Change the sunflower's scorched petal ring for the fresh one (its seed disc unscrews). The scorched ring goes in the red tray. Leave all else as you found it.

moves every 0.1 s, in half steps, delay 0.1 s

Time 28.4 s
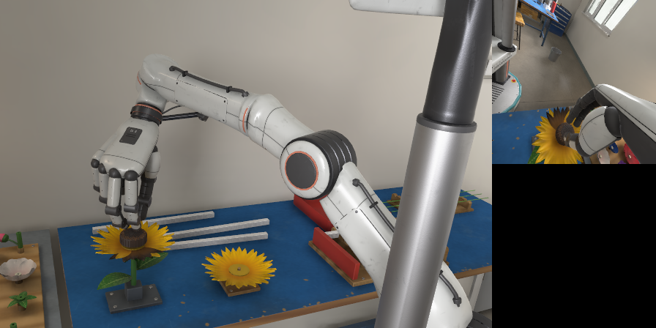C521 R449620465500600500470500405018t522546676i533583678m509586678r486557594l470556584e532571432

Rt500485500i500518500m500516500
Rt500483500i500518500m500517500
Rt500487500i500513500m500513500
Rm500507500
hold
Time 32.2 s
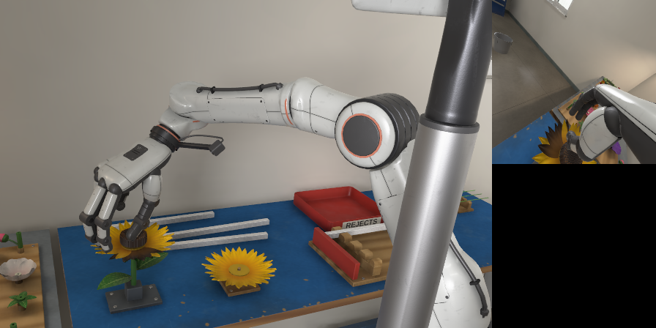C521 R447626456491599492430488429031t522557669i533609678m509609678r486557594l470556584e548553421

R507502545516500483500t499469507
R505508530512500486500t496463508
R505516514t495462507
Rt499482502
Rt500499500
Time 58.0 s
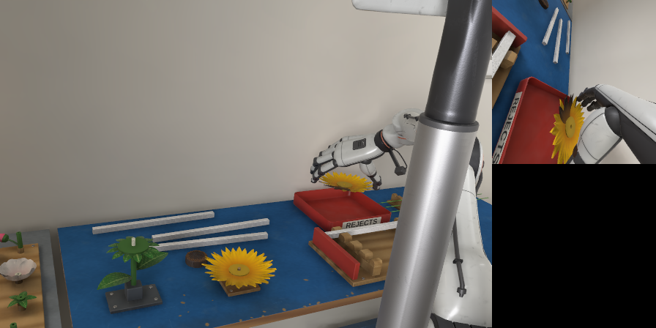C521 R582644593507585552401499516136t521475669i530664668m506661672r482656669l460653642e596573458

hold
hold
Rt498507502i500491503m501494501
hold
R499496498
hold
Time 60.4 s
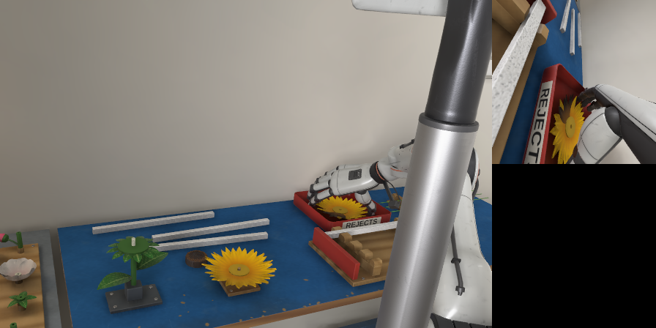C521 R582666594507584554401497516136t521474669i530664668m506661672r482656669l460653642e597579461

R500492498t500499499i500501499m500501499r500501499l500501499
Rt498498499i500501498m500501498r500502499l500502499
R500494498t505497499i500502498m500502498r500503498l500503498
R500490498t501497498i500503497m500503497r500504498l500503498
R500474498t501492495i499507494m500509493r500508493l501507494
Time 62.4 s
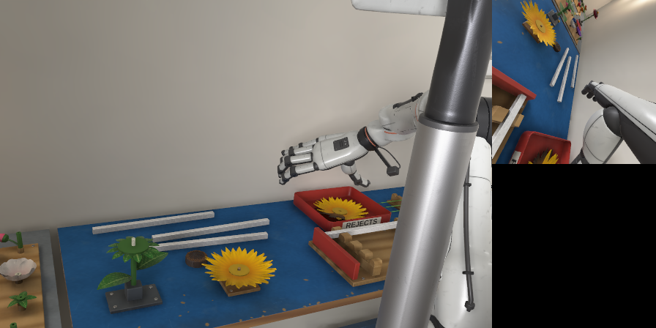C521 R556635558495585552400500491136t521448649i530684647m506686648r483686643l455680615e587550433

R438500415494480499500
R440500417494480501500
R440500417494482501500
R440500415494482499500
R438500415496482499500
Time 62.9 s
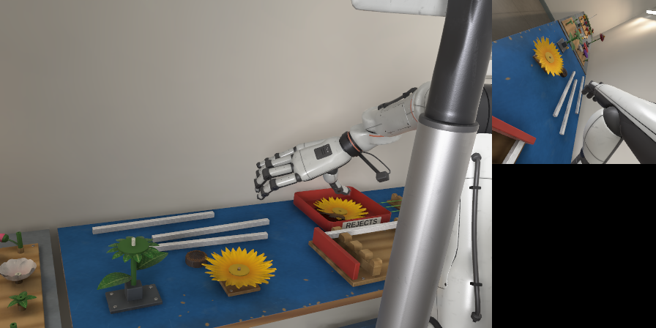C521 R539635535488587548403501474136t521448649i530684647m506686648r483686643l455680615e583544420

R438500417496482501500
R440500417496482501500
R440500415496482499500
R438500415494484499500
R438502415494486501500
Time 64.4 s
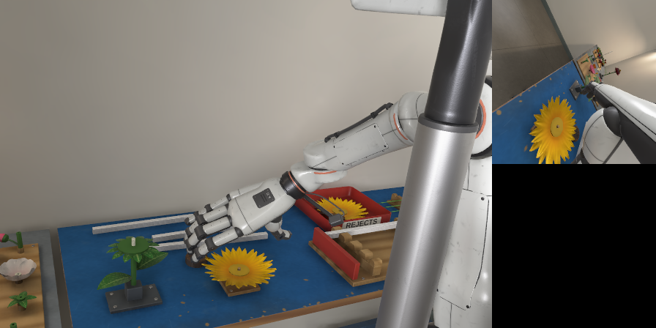C521 R503648488479589540412501452136t521448649i530684647m506686648r483686643l455680615e579538399

hold
R502498500
hold
R504500501
hold
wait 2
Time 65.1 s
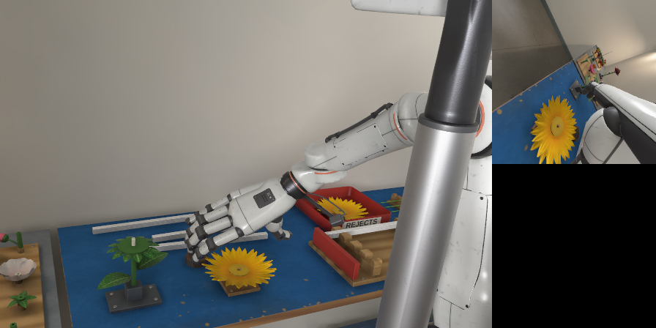C521 R504648488479589540412501452136t521448649i530684647m506686648r483686643l455680615e579539400

R504510499t501505504i500495506m500495506r500495505l502495506
R504520499
R504526499t501505504m500495506r500495505
R505526497t500505503i500495505m500494505r500496505l500499502
R505526497t500505503i500495505m500494505r500496505l500500501
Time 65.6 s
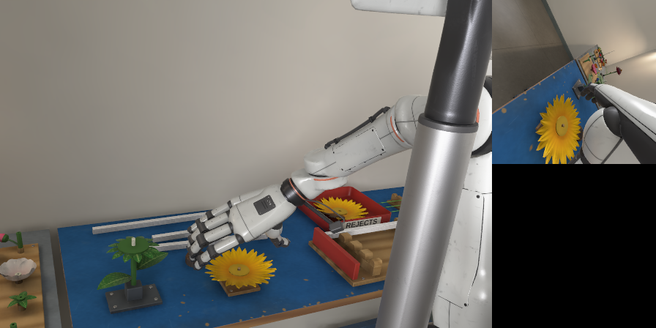C521 R504654488479589540412501452136t522454654i529679654m506679655r483680649l457675621e579539402

R504524499t500503504i500495505m500494505r500495505l501499502
R504520499t500503506i500495505m500495505r499494505l502496505
R502514499t500503505i501495505m500495505r499495505l502495505
R500508498t500504504i501495505m500495505r500495504l501496505
R500504498t500504502i500494505m500495504r500495504l501496504
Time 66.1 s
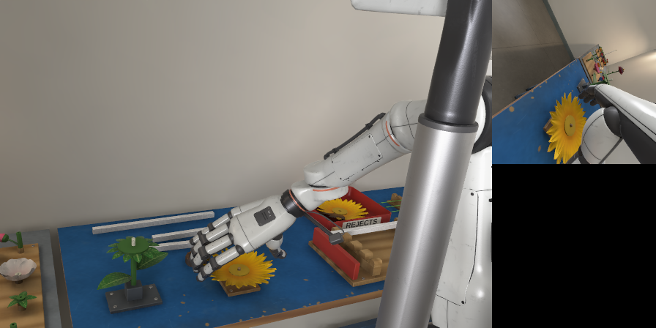C521 R505659488479589540412501452136t522460661i530671662m506670663r482672658l459670627e577540404

Ri500494504m500495504r500495504
Rt500502501i500494505m500495504r500496504l501497503
Ri500495504m500495504r500496504l501498503
Rt500501501i500495504m500495504r500495504l501497503
Rt500501500i500499500m500499500r500494504l500496504
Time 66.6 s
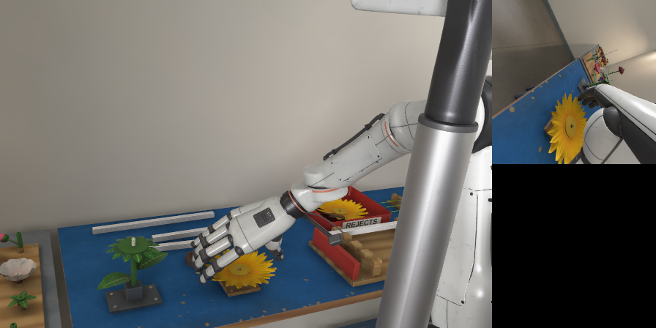C521 R505659488479589540412501452136t522464663i530664668m506664669r482665664l460666632e577540405

R504500501t500503501m500500499r500494504l500494505
Rt500505502r500495504l500494505
Rt500505503r500495503l500495504
Rt500505503r500494503l500496503
Rt500505503r500494503l500495503
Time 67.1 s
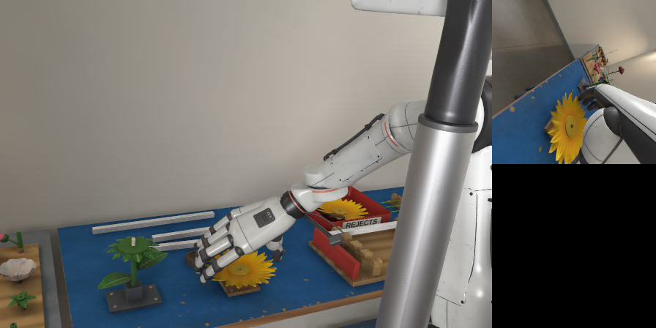C521 R505659488479589540412501452136t522470666i530665667m506665668r482656669l460657639e577540405

Rr500495503l500495503
Rt500503502r500495502l500495504
Rt500499499i500497501r500507496l500502499
Rt500503500i500495502m500497500
Rt500507502i500493503m500496501r500507496
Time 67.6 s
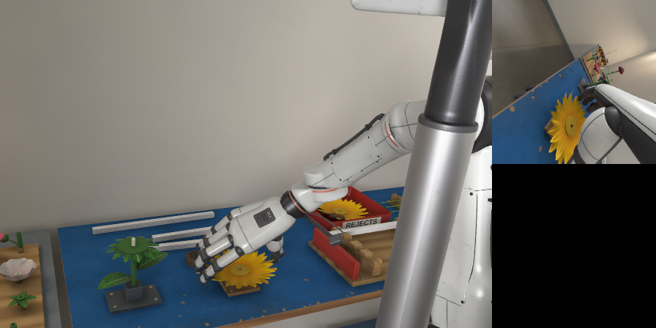C521 R505659488479589540412501452136t521473668i530664667m506665668r482657669l461652642e577540405

Rt500508503
Rt500507503i499493503m500496502l499503498
hold
hold
R502494500t501507502m501496501
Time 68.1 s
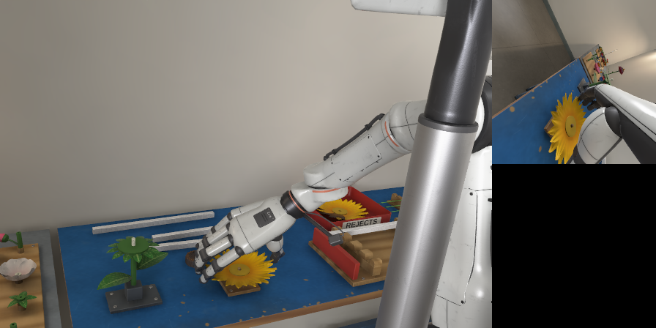C521 R505659488479589540412501452136t521474669i530664667m505664669r482659667l460653642e577540405

R502488500
R502482499
R502478499
R502474499
R502472499
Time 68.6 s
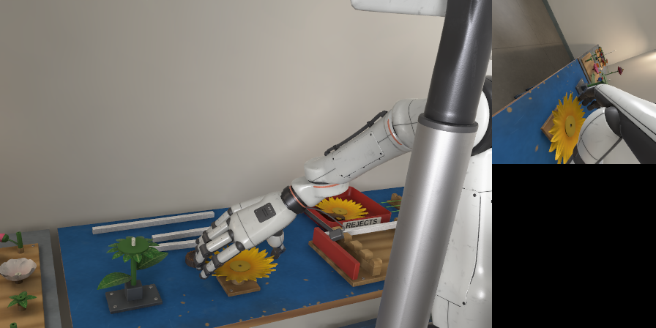C521 R505655488479589540412501452136t522475669i530664667m506664669r482659667l460654642e578539402

R502474499
R502476500
R500484500
hold
Rt499506502i500493503
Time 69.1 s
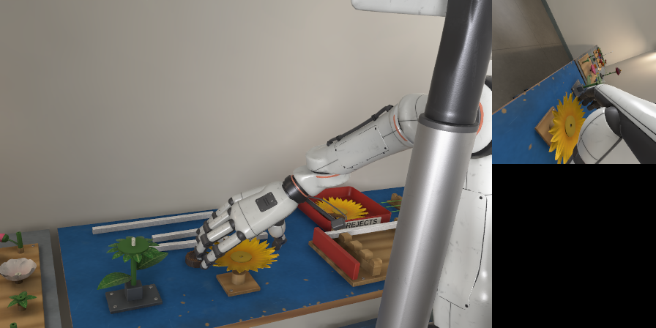C521 R505650488479589540412501452136t522475669i530664667m506664669r482659667l460654642e579539400

hold
R502494499
R502470499500496500500
R502444499500494500500
R502420499501490502500
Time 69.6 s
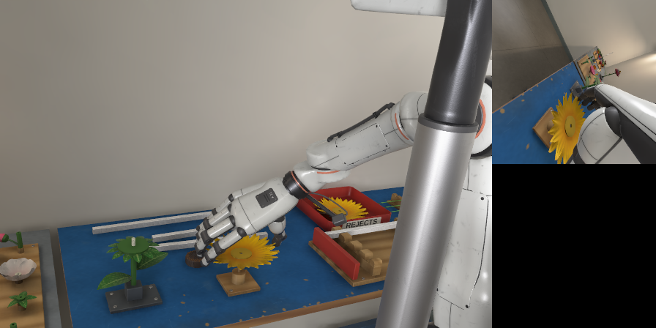C521 R505644488478589539414501450136t522475669i530663668m506663669r482659667l460654642e580538398

R499410498501488502500
R480410491501486502500
R457422483500484502500
R434448474500484500500
R417472469501484502500
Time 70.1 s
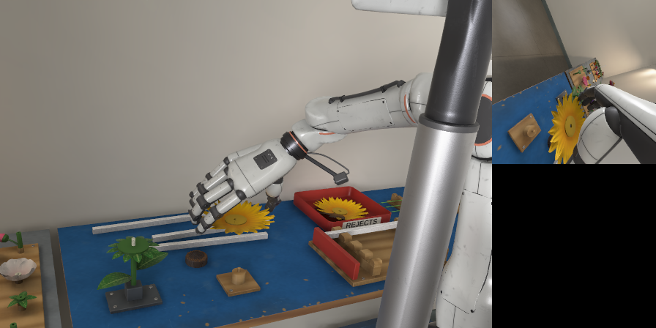C521 R496623484471588537421500439136t521475669i530663668m506663669r482659667l460654642e581538395

R410490465501484504500
R412496466501484504500
R410500465501482504500
R410500465501484504500
R410504465501486504500
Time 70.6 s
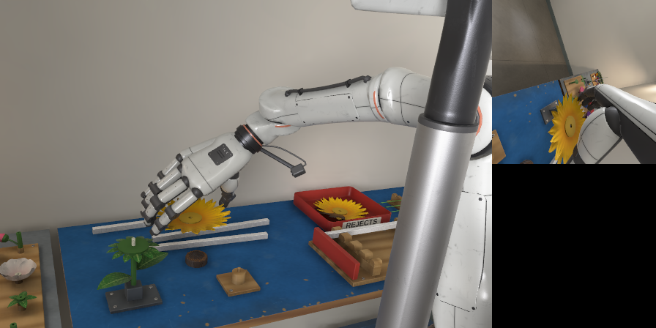C521 R471622475465587534431500427136t521475669i530663668m506663669r482659667l460654642e574539401

R412506466501488504500
R421508468501492504500
R432510473
R449510479499498504500
R465508485
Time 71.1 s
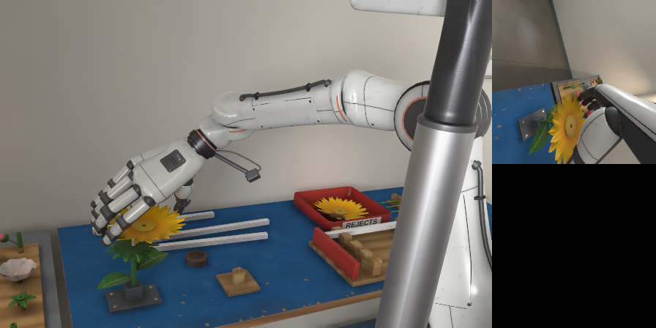C521 R450625468462587532436500423136t521475669i530663668m506663669r482659667l460654642e565542406

R482504491
hold
hold
hold
R502506499
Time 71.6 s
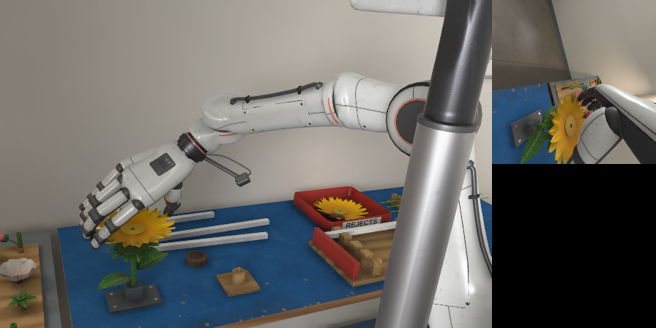C521 R448626467461587531436499423136t521475669i530663668m506663669r482659667l460654642e564542407

R502514499
R502516499498500500500
R502512499
R502510499
R502512499
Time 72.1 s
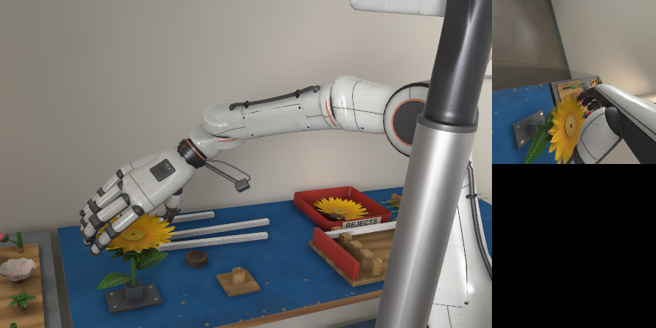C521 R448630467462587531436499423136t521475669i530663668m506663669r482659667l460654642e563543407

R502514499
R502514499
R502514499
R502514499
hold
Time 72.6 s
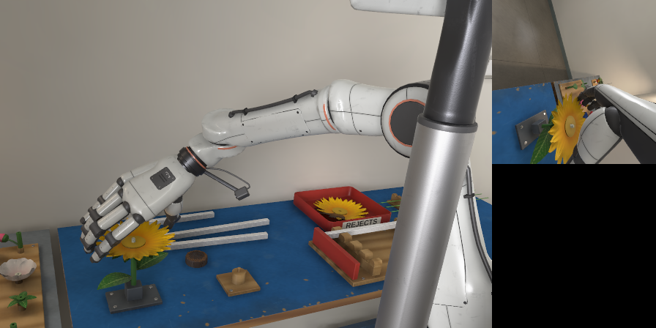C521 R448634466462587531436499423136t521475669i530663668m506663669r482659667l460654642e562543408

hold
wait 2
Rt500503501i500497501m500498500l500501500
Rt501500500i500500501m500499500
Rt500499499i500501499m500501499r500501499
Rt500498499i500501498m500502498r500502498l500502499
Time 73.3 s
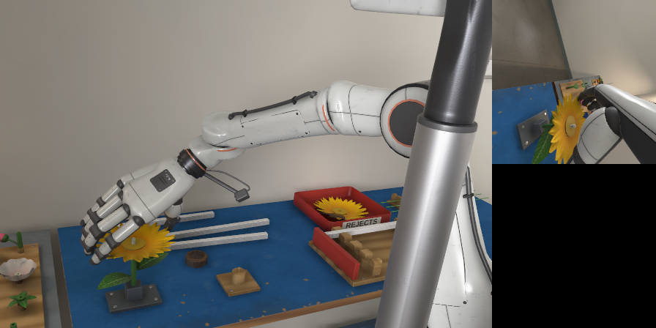C521 R448634466462587531436499423136t521473668i530665667m505664668r482659667l460654641e562543408

Rt500498499i500502498m500503498r500503498l500503498
Rt508496498i500503497m500503497r500504498l500503498
Rt500496497i500504497m500503498r500504498l500503498
Rt499495497i500501499r500507495l500505496
Rt495497498r500506495l500507494
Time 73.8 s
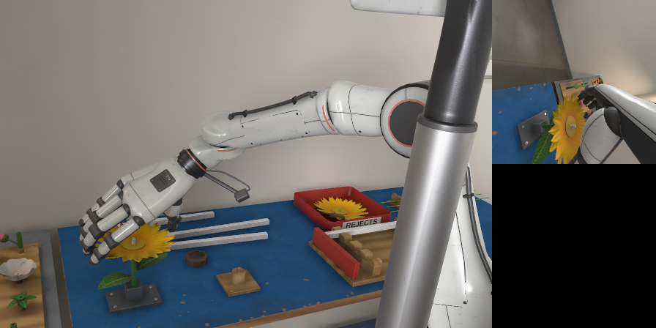C521 R448634466462587531436499423136t523468665i530668663m505668665r482665663l460659638e562543408

Rt498497499l500507494
R500492500t499498499
R502482500
R502470499
R502458499
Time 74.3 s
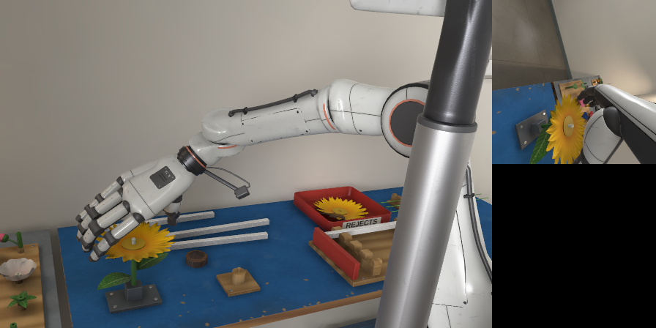C521 R448631467461587531436499423136t521465664i530667664m505668665r482669660l460665632e563543408

R500454498
R502454499
R502464500
R502482500
hold
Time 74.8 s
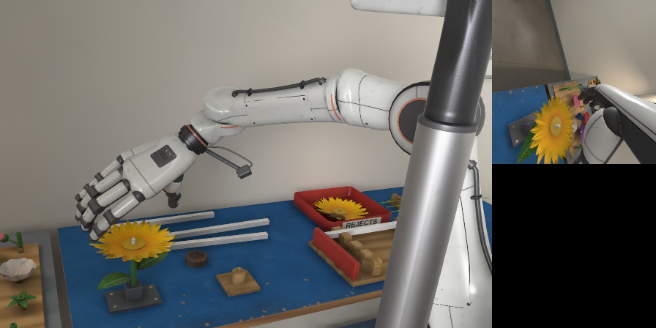C521 R448621467461587531436499423136t521465664i530667664m505668665r482669660l460665632e564542406

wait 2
Ri500499501
Rt500504504i501495505m501497503r500488504l500498502
Rt503510507i502489509m502491507r500442504l502469517
Rt500516510i503490508m503485510r502399470l506419512
Rt501516508i502487507m503484509r503408437l509397472
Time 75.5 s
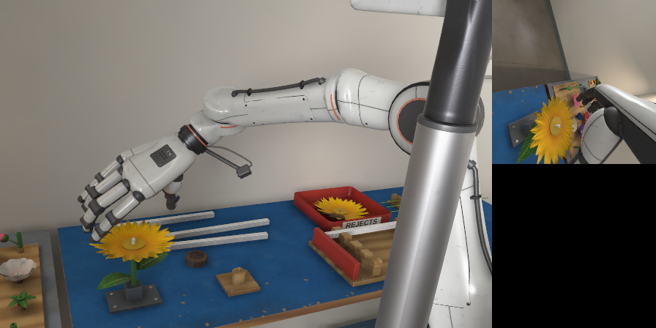C521 R448622467462587531436499423136t523474670i532659672m507660672r482606661l462628650e564542406

Rt502510505i501489505m502489506r504450439l507426438
Rt500505502i500493503r502488467l504473446
Rr501499492l501498474
Rr500500497l501500496
R507498506t499504501i500492501m500495500r500500494l501500496
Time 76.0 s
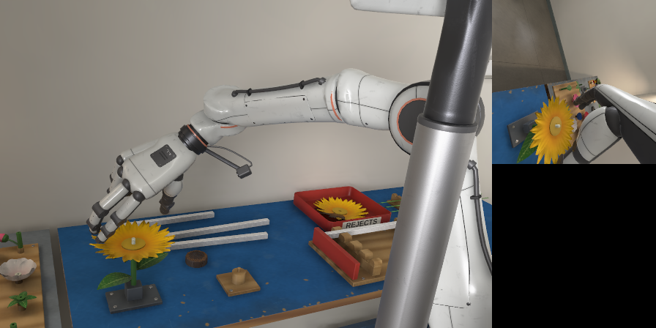C521 R448622467461587531436499423136t522484675i533649677m509649678r486557600l469555588e564542406

R523496530497502495500t499509501i500486501m500490500r500500494
R540494557492504492500t500511501i500485501m500488500
R551494576487506486500t500513500i500488500m500487500
R558496584484508482500t500512500i500488500m500488500
R557496586482510479500t500512500i500488500m500488500
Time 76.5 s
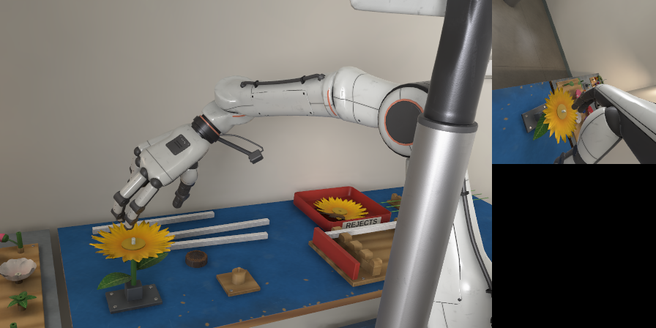C521 R459621482471593524433498426108t522501677i533628678m509632678r486557594l470556585e561545415

R557496586481510479500t500513500i500495500m500488500
R559498589481510479500t500505500i500495500m500495500
R555510586482510479500t500504500m500495500
R549534576482510479500i500499500m500499500
R539560561484510480500t500505500i500498500m500497500r500501498l500500498
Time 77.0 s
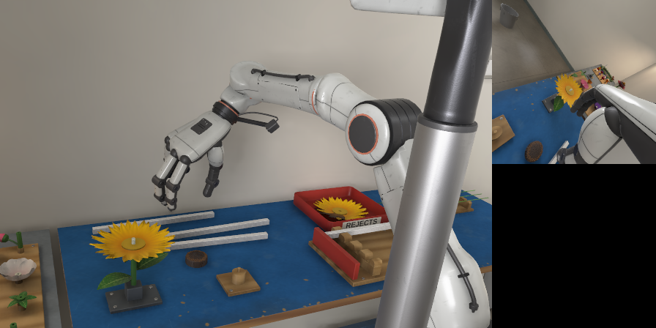C521 R474624504490599508426498432087t522512677i533619678m509621678r486557594l470556585e555559437

R522584536486508482500t500502500i501500500r500501500l500500499
R507594514489506487500t500503500i500498500m500498500r500500499
R501592502t499500500i501500500m499500500r500500501l500500501
R500578498m499500500
R500562498t500499500i500501500m500501500
